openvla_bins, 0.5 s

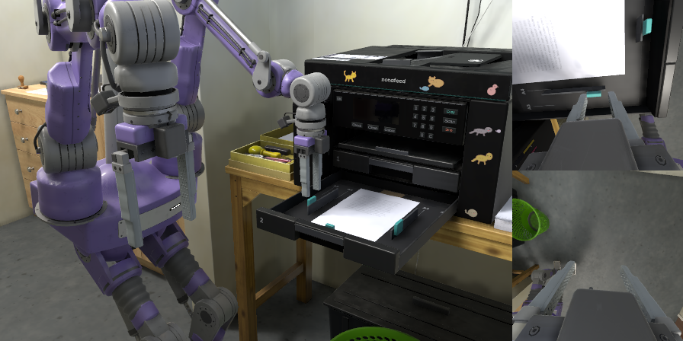R -120 68 619, 4 94 34, -62 29 -73, 80. L 133 42 1146, 5 93 37, -64 31 -70, 37. Camera 1251, -4 -94 -34

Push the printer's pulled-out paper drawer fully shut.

128 128 128 128 128 128 255 86 146 58 171 139 94 1
